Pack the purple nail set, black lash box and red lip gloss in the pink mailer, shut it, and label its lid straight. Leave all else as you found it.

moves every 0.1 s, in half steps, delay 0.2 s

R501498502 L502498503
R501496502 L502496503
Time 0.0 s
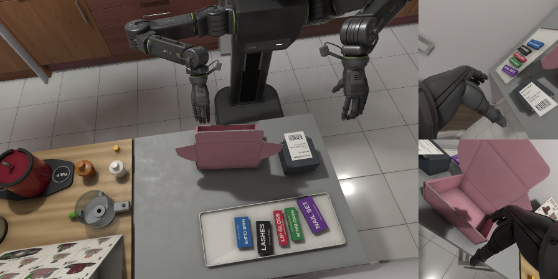C562 R487710390500600500511500401081t513490603i518589604m503590605r489590602l476588586e424678457 L591667364500600500489500599080t513510603i518411604m503410605r489410602l476412586e639628445

R501488502e501488497 L501488502e499490498
R502476503e501476497 L501476502e499478498
R502462503e501462497 L501462502e499462498
R502450503e501452497 L502452503e499454498
R501438502e501446497 L502440503e499450498
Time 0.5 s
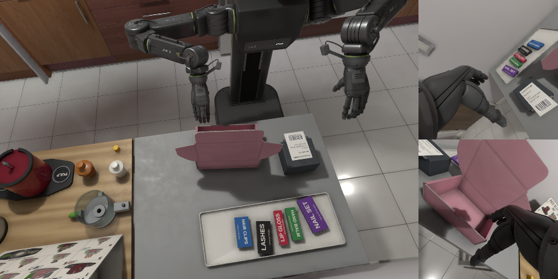C562 R487708390500600500511500401081t513490603i518589604m503590605r489590602l476588586e424676457 L591665364500600500489500599080t513510603i518411604m503410605r489410602l476412586e639626445

R501438502e501446497 L502440503e499450498
R501442502e501448497 L501444502e499450498
R501444502e501448497 L501444502e499450498
R501448502e501450497 L501448502e499450498
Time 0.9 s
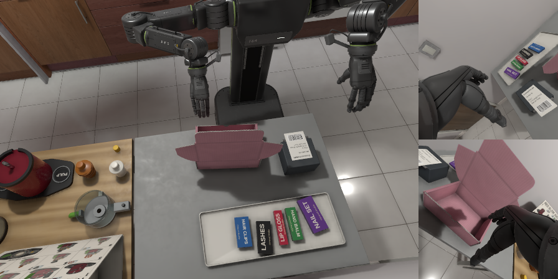C562 R487697390500600500511500401081t513490603i518589604m503590605r489590602l476588586e424665457 L591655364500600500489500599080t513510603i518411604m503410605r489410602l476412586e639615445

R501448502e501450497 L502448503e499450498
R501448502e501450497 L502448503e499450498
R501448502e500448500 L502450503e499450498
R502448503e502448499 L502448503e499450498
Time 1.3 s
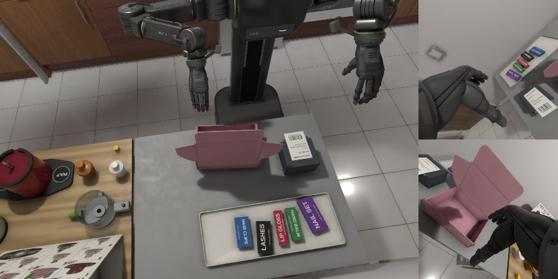C562 R487688390500600500511500401081t513490603i518589604m503590605r489590602l476588586e424656457 L591645364500600500489500599080t513510603i518411604m503410605r489410602l476412586e638606445

R502448503e502450499 L502448503e499450498
R502450503e501450497 L501450502e501452497
R501448502e501450497 L501448502e499450498
R501450502e500448500 L501450502e499450498
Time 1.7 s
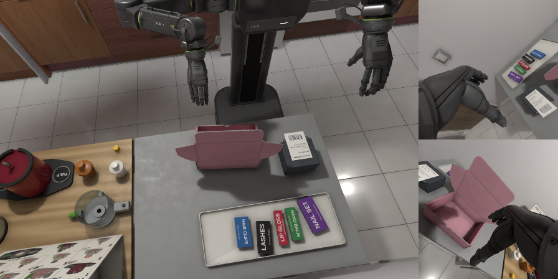C562 R487679390500600500511500401081t513490603i518589604m503590605r489590602l476588586e424647457 L591636364500600500489500599080t513510603i518411604m503410605r489410602l476412586e639597445

R501448502e500448500 L502448503e499450498
R502450503e500450500 L502450503e501452497
R502448503e501450497 L502450503e501452497
R501450502e501450497 L502450503e499450498
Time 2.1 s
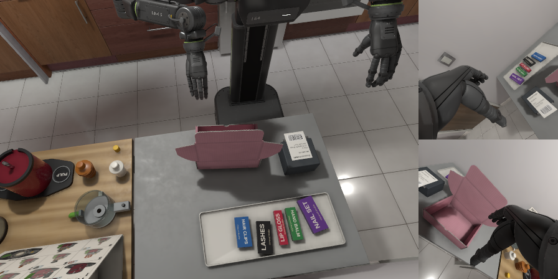C562 R487671390500600500511500401081t513490603i518589604m503590605r489590602l476588586e424640457 L591629364500600500489500599080t513510603i518411604m503410605r489410602l476412586e638591445

R501454502e500450500 L502454503e501450497
R501464502e500456500 L502464503e501456497
R502478503e500470500 L502478503e501472497
R502490503
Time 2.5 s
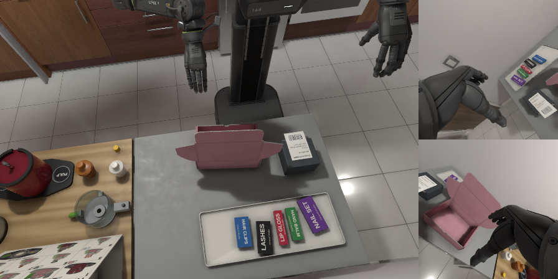C562 R487662390500600500511500401081t513490603i518589604m503590605r489590602l476588586e424629457 L591619364500600500489500599080t513510603i518411604m503410605r489410602l476412586e639580445

hold
L501498502
hold
hold
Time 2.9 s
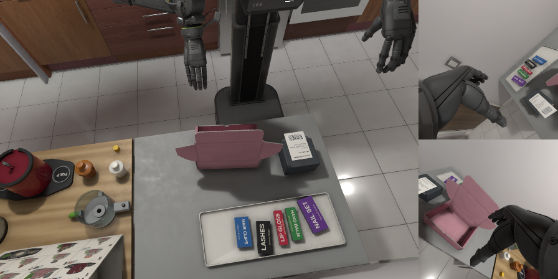C562 R487660390500600500511500401081t513490603i518589604m503590605r489590602l476588586e424628457 L591617364500600500489500599080t513510603i518411604m503410605r489410602l476412586e639578445

L502498503
B502498499
B508491497
B518481494
B527470492
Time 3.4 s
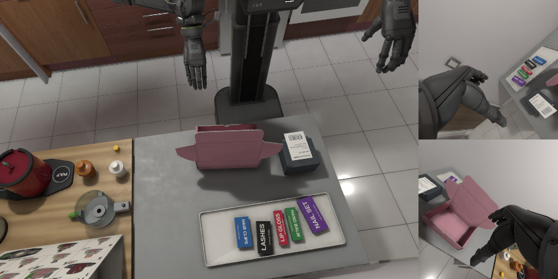C562 R487660389500600500511500401081t513490603i518589604m503590605r489590602l476588586e423628456 L590617363500600500489500599080t513510603i518411604m503410605r489410602l476412586e637578443

B534462489
B538456487
B541454486
B542453486
